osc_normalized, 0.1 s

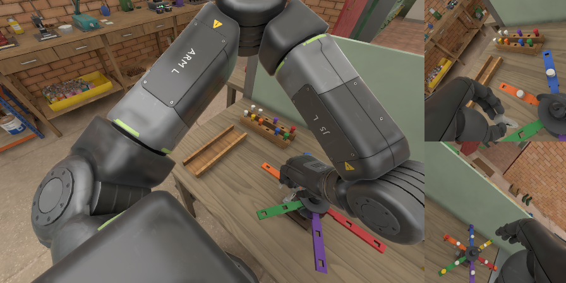R 415 -289 509, 0 0 -100, 100 0 0, 96, tips 15 -12 123, 21 106 124, 4 106 125, -13 107 122, -28 104 102. L 326 45 205, 2 0 -100, -52 -86 -1, 10, tips 16 -34 124, 24 -60 125, 6 -60 126, -10 -43 56, -22 -42 51. Base. Head 45 48. Camera 57 52 588, 46 47 -75, 71 -71 -2

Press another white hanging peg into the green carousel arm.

[0.002, 0.002, 0.000, 0.000, 0.000, 0.000, -1.00, 0.000, 0.000, 0.000, 0.000, 0.000, 0.000, 0.000, 0.000, 0.000, 0.000, 0.000, 0.000, 0.000, 0.000, 0.000, -0.008, -0.005, -0.044, -0.003, -0.002, 0.009, 1.00, 0.000, 0.000, 0.000, 0.000, 0.000, 0.000, 0.000, 0.000, 0.000, 0.000, 0.000, 0.000, 0.000, 0.000, 0.000, 0.000, 0.000, 0.000, 0.000, 0.000]
